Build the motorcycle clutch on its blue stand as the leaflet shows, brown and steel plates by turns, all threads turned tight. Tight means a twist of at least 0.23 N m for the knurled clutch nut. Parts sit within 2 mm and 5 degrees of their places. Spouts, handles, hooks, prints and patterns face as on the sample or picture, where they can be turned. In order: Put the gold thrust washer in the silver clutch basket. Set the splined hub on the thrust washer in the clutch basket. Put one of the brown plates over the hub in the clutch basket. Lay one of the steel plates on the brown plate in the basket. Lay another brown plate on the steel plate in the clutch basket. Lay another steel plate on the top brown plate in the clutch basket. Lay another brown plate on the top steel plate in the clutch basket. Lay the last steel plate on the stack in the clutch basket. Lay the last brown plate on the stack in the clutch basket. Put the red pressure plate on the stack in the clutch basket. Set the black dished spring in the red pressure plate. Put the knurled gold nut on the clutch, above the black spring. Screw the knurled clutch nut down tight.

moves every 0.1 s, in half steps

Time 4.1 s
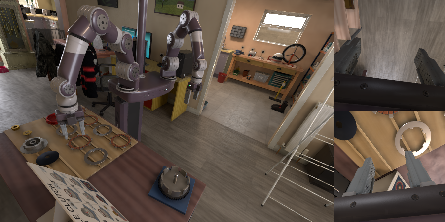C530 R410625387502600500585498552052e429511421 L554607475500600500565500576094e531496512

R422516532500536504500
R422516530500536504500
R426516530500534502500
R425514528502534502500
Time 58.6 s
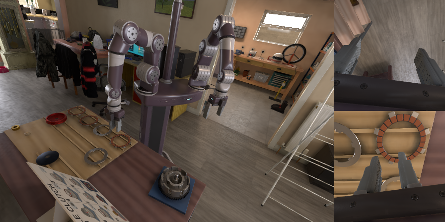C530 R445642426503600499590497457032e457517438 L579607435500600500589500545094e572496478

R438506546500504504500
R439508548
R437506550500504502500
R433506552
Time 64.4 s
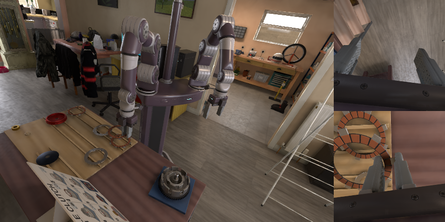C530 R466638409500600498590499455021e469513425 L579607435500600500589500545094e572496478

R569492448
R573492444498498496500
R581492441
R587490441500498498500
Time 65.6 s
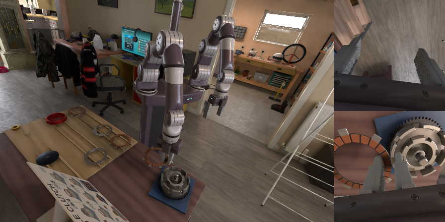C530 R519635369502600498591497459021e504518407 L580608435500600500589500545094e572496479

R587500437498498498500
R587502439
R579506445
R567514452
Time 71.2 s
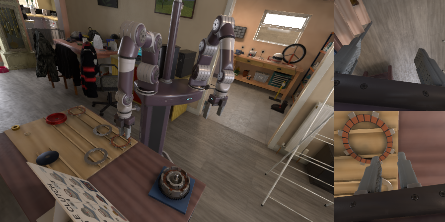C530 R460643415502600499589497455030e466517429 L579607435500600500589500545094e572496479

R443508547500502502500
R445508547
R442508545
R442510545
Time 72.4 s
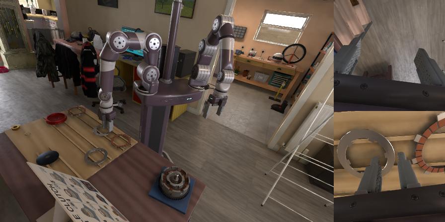C530 R432654437502600498588497453030e446529445 L579607435500600500589500545094e572496479

R502498502500500502500
hold
hold
hold
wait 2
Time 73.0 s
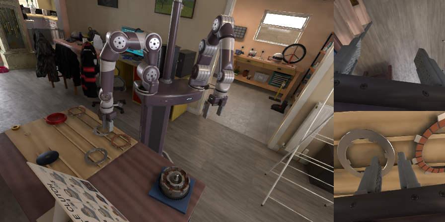C530 R432654437501600498588498453030e446529445 L579607435500600500589500545094e572496479

R502500498
hold
R500498500
hold
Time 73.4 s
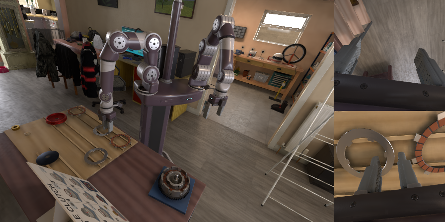C530 R432654436501600498588498453030e446529444 L579607435500600500589500545094e572496479

hold
R502508502
R502518502
R502522502
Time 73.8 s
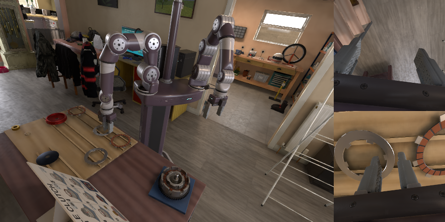C530 R432656436501600498588498453030e445531444 L579607435500600500589500545094e572496479

R502522502
R502518502
R502510502
R500504500
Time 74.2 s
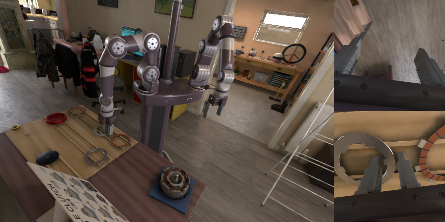C530 R432660437501600498588498453030e445534444 L579607435500600500589500545094e572496479

hold
hold
R500498500500500500470
hold
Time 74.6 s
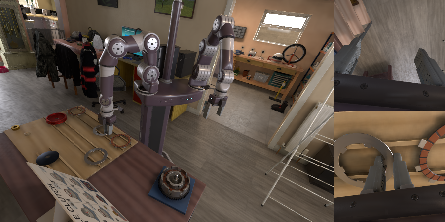C530 R432660436501600498588498453018e444535444 L579607435500600500589500545094e572496479

R502498502
R502498502
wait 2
R502482502
R502462500
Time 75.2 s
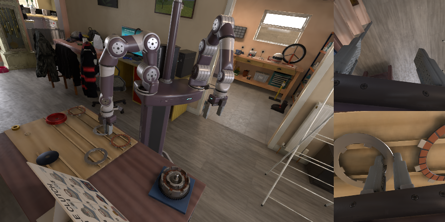C530 R432659436501600498588498453018e445533444 L579607435500600500589500545094e572496479

R508442496
R517428489
R537434474
R554450461
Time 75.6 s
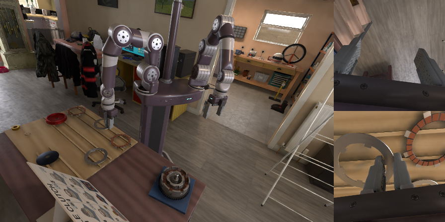C530 R436646433500600498588499453018e451521443 L579607435500600500589500545094e572496479

R562468456500498498500
R562480454
R560488455
R558490457500498498500
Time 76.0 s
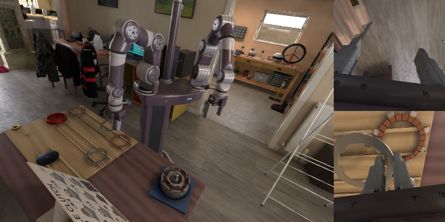C530 R449641424501600499589499454018e459516436 L579607435500600500589500545094e572496479

R560492457
R560492455498498500500
R562492454
R563490452498498498500
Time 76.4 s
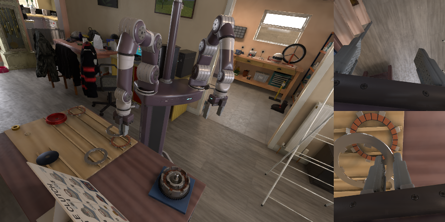C530 R461640414500600498589499455018e467514427 L579607435500600500589500545094e572496479

R567490450
R571488446498498498500
R577488442498498498500
R583488437498498498500
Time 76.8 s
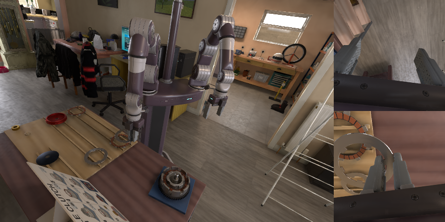C530 R476638402501600498590498456018e478513420 L579607435500600500589500545094e572496479

R588488435498498496500
R590488435496498496500
R590488433
R590488433498496496500
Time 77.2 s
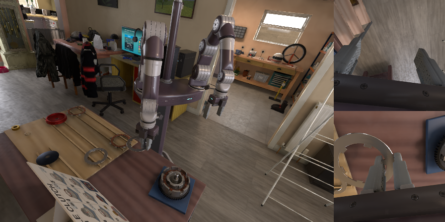C530 R494636388502600496590497457018e490514415 L579607435500600500589500545094e572496479

R592488435
R592490435498498494500
R590494433498498492500
R590496433500498494500
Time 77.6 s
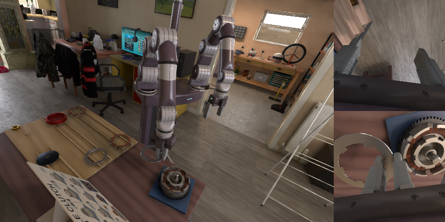C530 R513634373505600496591494459018e500518410 L580608435500600500589500545094e572496479

R590498435500498496500
R590500435
R585504439
R575512446
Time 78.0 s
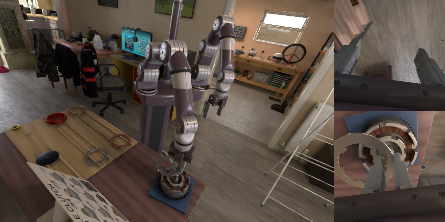C530 R532634359506600497591493460018e510527405 L580608435500600500589500545094e572496479

R550528463
R527540482
R510536493
R502524500
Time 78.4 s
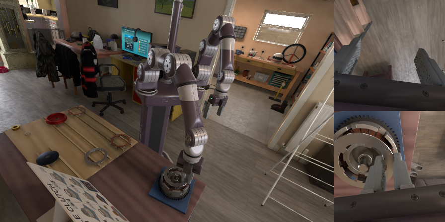C530 R539642353507600496591492460018e514536401 L580608435500600500589500545094e572496479

R500512502
hold
hold
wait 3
R498498504
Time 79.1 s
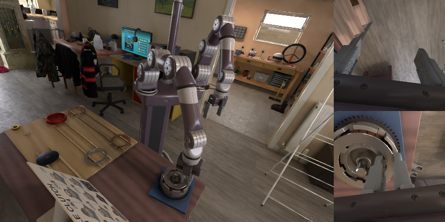C530 R539643353507600496591492460018e514537400 L580608435500600500589500545094e572496479

hold
hold
hold
R500500502498498500500
R500502502
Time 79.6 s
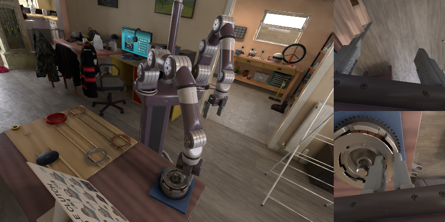C530 R539644353507600495591492460018e514537400 L580608435500600500589500545094e572496479

R500504502
R500506502
hold
hold
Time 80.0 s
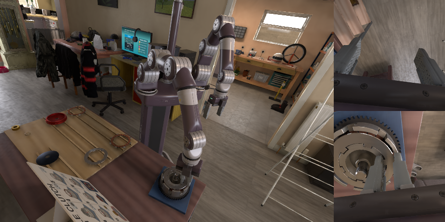C530 R539645353507600495592492461018e515538400 L580608435500600500589500545094e572496479

hold
R498498502500500500510
hold
hold
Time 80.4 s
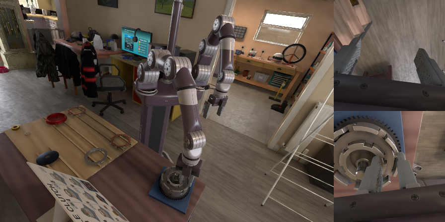C530 R539645353507600495592492461028e514538400 L580608435500600500589500545094e572496479

hold
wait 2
R500482502
R498464504500500500503
R492450506
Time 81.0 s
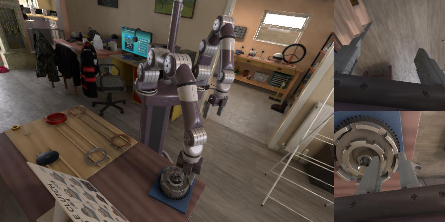C530 R539640354507600495592492461031e514535401 L580608435500600500589500545094e572496479

R483448513
R462462528
R438482546
R421496557502502500500
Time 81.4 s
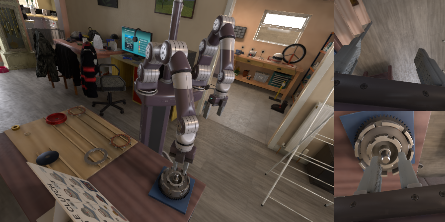C530 R529634361507600495592491461031e509525405 L580608435500600500589500545094e572496479

R413504561502504502500
R413506563500506502500
R413506563500506502500
R411506563502506504500
